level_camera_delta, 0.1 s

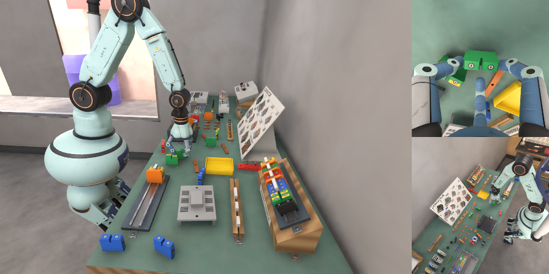R -98 463 786, 0 100 1, 100 0 -1, 45, tips 0 -37 146, 28 23 146, -17 10 141. Base. Camera 1328, 1 44 90, 100 -1 0

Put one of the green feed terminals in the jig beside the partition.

R499485500500500500484t500511498i493484497m498501501 B500500500
